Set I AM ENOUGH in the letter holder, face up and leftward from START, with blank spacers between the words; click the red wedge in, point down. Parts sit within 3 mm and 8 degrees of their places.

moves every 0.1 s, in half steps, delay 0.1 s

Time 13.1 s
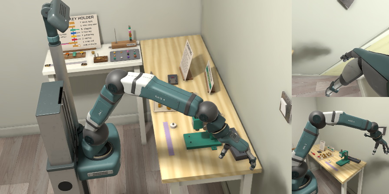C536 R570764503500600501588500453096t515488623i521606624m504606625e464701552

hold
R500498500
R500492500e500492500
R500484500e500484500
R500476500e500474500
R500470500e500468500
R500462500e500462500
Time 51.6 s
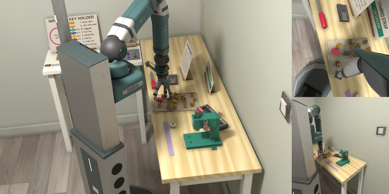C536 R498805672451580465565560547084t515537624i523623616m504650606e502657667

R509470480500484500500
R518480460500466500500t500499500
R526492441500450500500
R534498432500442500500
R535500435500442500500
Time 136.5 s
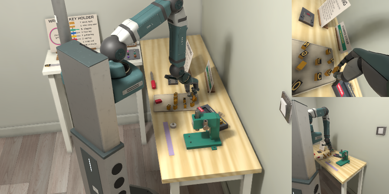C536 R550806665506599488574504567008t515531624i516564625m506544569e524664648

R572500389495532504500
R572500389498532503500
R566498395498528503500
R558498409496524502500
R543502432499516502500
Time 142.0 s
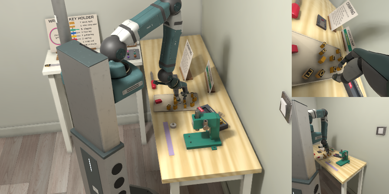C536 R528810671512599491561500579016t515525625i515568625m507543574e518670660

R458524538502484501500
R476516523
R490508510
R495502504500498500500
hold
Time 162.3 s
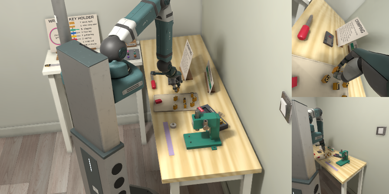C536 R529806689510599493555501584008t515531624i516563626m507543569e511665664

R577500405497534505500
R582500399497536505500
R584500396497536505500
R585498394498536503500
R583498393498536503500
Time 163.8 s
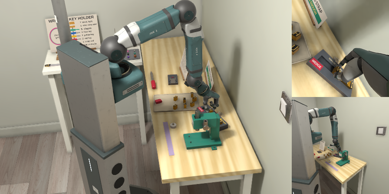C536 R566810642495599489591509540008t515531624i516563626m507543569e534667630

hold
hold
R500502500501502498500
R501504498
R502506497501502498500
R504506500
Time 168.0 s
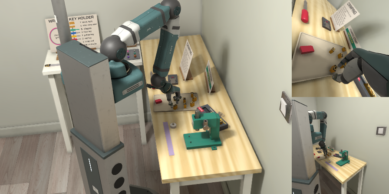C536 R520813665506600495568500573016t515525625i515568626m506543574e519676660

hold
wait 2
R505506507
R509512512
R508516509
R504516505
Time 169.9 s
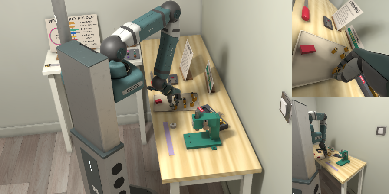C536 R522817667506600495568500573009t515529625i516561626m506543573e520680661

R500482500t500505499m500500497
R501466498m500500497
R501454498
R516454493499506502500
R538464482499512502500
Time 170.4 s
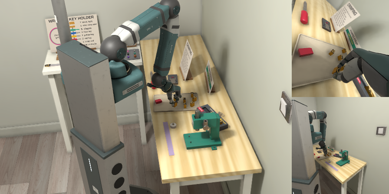C536 R522810666506600495568500573009t515529625i516561626m506544569e519670659

R564478468498520503500
R592490455497528505500
R607496448497530505500
R615498443497530505500
R613498442497528505500
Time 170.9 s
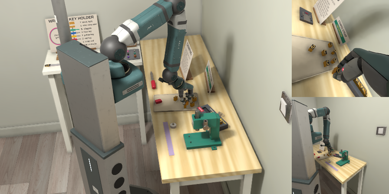C536 R542806657500600492582504557009t515529625i516561626m506543569e527664643

R608498444497526505500
R586502454497520505500
R560510467498512503500
R531516481499506502500
R512518491
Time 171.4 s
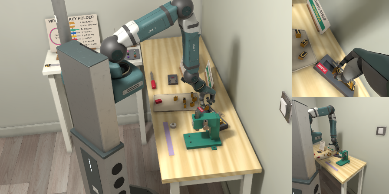C536 R564808646494599491591510541009t515529625i516561626m506543569e532665632

R504516498
R501508498
hold
hold
hold
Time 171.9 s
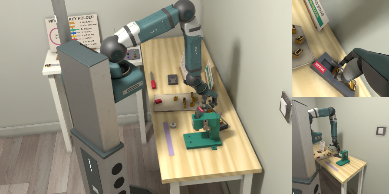C536 R565810645494599491591509540009t515529625i516561626m506543569e533667632

hold
R503504499502504501500
R506506497503508502500
R508506498503508502500
R507506499
R504506500500500500500
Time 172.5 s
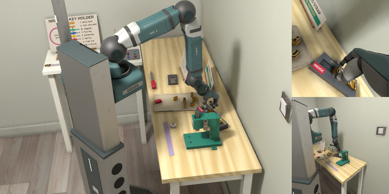C536 R566812645492599493593510536009t515529625i516561626m506543569e534669631

R503506502
R502504501500500496500
R499504497503500490500
R497504494502500488500
R497506494501500489500
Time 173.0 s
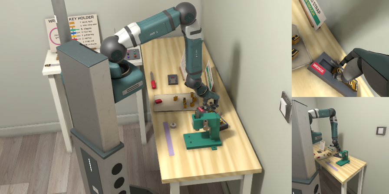C536 R566813645498600494593504537009t515529625i516561626m506543569e534671631

R498504495501500494500
R500502496500500496500
hold
hold
hold
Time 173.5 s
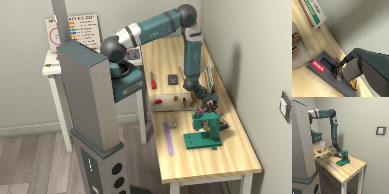C536 R566814644501600495593501537009t515528625i516561626m506543569e535673631

Rt501503499i500498499
Rt499500500i499500500
Rt500498500i500502500
Rt500496500i500504500
Rt500495500i500507500m500500501
Rt500498500i500505500m500500502
hold
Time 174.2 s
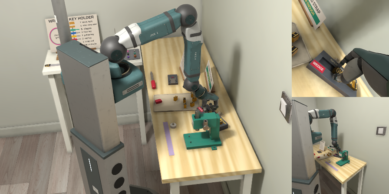C536 R567814644501600495593501537017t515524625i516568626m506543570e535673631

Rt500501500m500500502
R498494499i499500500m500500502
R498482499m500500502
R492476509500498500500m500500502
R476476526500492500500m500500502
R457482547500486500500
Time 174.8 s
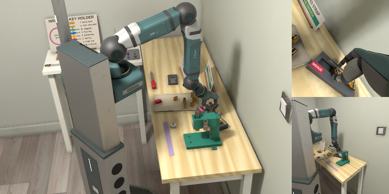C536 R565810645502600495592501538016t515525625i515569626m506543573e533668632

R438492568500480500500
R429506581502476501500
R424516586502474501500
R433522574502476501500
R450522557500482500500
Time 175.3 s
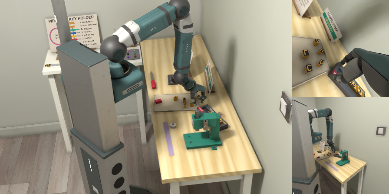C536 R549810663502600496583501556016t515525625i515569626m506543574e526670648

R470516536500488500500
R486508517
hold
hold
hold
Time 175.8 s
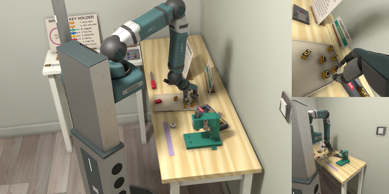C536 R544813669503600496579500562016t515525625i515569626m506543574e524672652

R500500500
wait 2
R506506506
R511512509
R509516508
R504516505
R502514501
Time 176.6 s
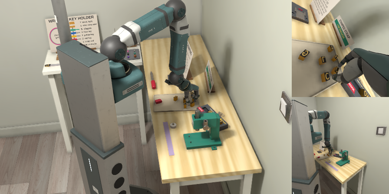C536 R545816670502600496579501562016t515525625i515569626m506543574e525675653

R502510501501500498500
hold
hold
hold
Rt500507500i500494500
hold
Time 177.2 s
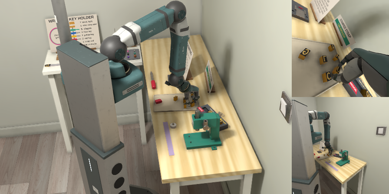C536 R546818671503600496579500562014t515526625i515567626m506543574e525677653

Rt500507500i500494500
Ri501493500
Rt500504499i501495499
Rt500505498i501495498m500500498
R500494500m500500497
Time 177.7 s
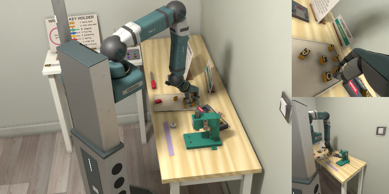C536 R546817671503600496579500562008t515530625i515563626m506543574e525676653

R500482500m500500497
R501466498m500500497
R502452497
R515452481498506503500
R537464454497516505500
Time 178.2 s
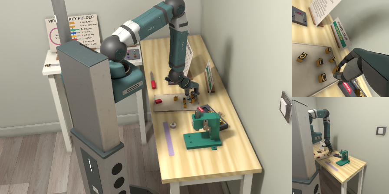C536 R547809669503600496580501560008t515530624i515563625m507543570e524668650

R560480431496524507500
R572492414495526509500
R569500419495524509500
R553508436496520507500
R533516459498512503500
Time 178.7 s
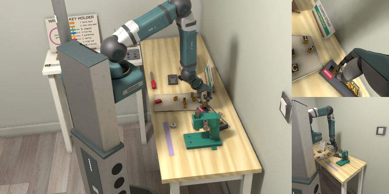C536 R562807651494600493590509542008t515530624i515563625m507543569e530664635

R515520481
R504516493
hold
hold
hold
Rt501504499m500500499
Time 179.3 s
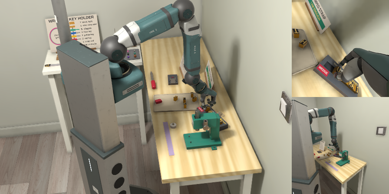C536 R563810648494600492591509540008t515530624i515563625m507543569e532667634

R500500500
hold
hold
R501504498503502499500
R502506497503504499500
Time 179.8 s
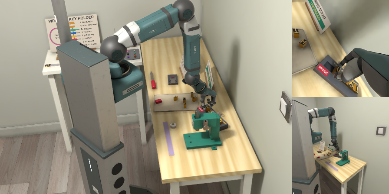C536 R564810648494600493591508540008t515530624i515563625m507543569e532668634

R505506496503504499500
R505506498
R504506500
R504506500
R503504499501500494500
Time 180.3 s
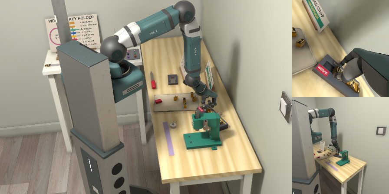C536 R565812648494600494592508538008t515530624i515563625m507543569e533670633

R499504497503500490500
R496506495503500490500
R497506494503500490500
R498504495502500492500
R500500496
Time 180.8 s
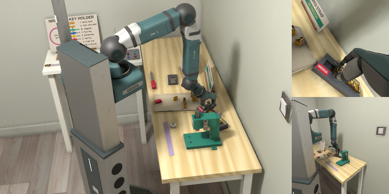C536 R565814647502600496592499538008t515530624i515563625m507543569e534673633

hold
hold
hold
Rt501502500i500498500
Rt500501500i500499500
Rt500498500i500502500
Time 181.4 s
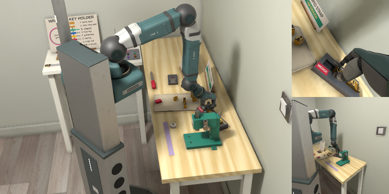C536 R565814647503600496592499538009t516530625i515563626m507543569e534673633

Rt500496500i500504500
Rt500496500i500504500
Rm500500501
Rm500500502
Rm500499503
Rm500499503
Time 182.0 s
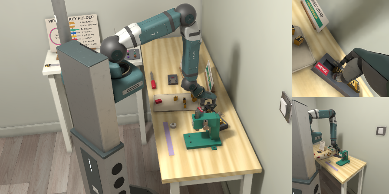C536 R565813647503600496592499538015t515525625i515568626m507543571e534673633

Rm500500502
R498494499m500500502
R498482499m500501502
R492474507500498500500
R480476519500494500500
R460484537500486500500
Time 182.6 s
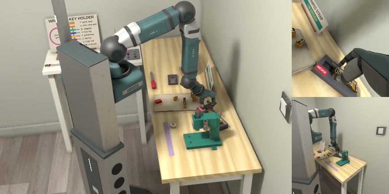C536 R563809648503600496592499540015t515525625i515568626m507543574e533669634

R438492557498480499500
R420498572500474500500
R410500582499470502500
R405502586499466502500
R404502588500466500500
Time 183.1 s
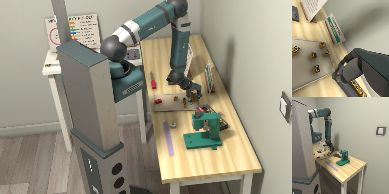C536 R543808666504600496579500561015t515525625i515568626m507543574e524667650

R406506585500466500500
R412516579499468502500
R429522565499474502500
R451524546502482501500
R472516525502490501500
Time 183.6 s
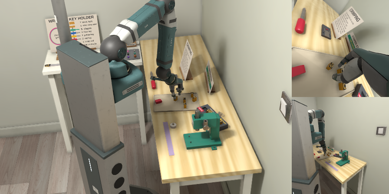C536 R524812684505600496562500579015t515525625i515568626m507543574e512671666

R487508511
hold
hold
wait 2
R503506506502502501500
R507512511
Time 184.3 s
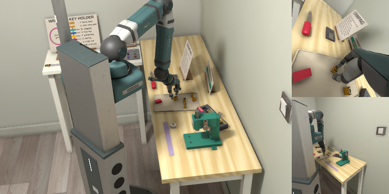C536 R522813685504600497561500580015t515525625i515568626m507543574e511673668

R508516509
R504516505
R502514501
R502510501
R500506500
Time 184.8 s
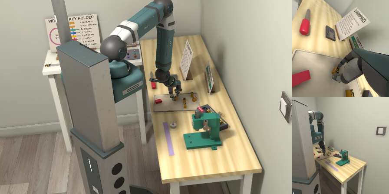C536 R524817687504600497561500579015t515525625i515568626m507543574e512677668

hold
hold
hold
Rt500506500i500494500
hold
Rt499506500i500493500
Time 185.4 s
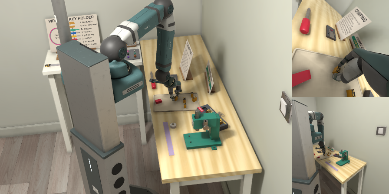C536 R524818687504600497561500579010t516529625i515564626m507543574e512677669

Ri500495500
Rt500505498i501494498m499500499
Rm500500497
R500492500
R500478500t501505499i500496499m500500497
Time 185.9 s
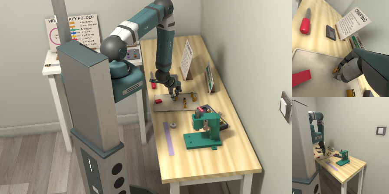C536 R524817687504600497561500579008t515529624i516562626m507544572e511676668

R501464498500502500500m500500497
R502452497
R515454486499506502500
R536466470498514503500
R560480447498522503500
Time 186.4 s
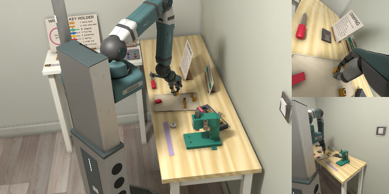C536 R527807684503600497565501576008t515530625i515562626m507544569e512666664

R583492427497530505500
R595498414497536505500
R601500408497536505500
R601500408497534505500
R596500412497532505500
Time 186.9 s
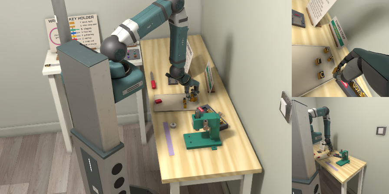C536 R550806663496600494585506553008t515530625i515562626m507544569e525664645

R579502425497526505500
R556508446498518503500
R531514469
R512520486
R503516495
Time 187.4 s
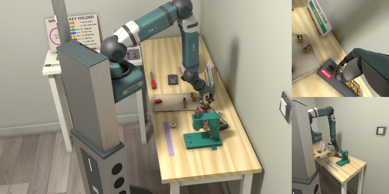C536 R562809652493600494591509541008t515530625i515563626m507544569e531666636

R502508497500500500500
hold
hold
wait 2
R500504500501500498500
R503506499499498497500
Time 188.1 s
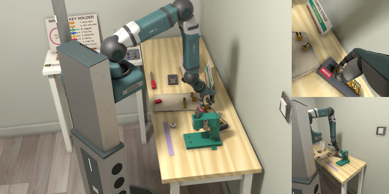C536 R562810651493600494591509541008t515530625i515563626m507544569e532668636

R504508500
R504506500
R504506500
R504504500501500498500
R503504499501500494500
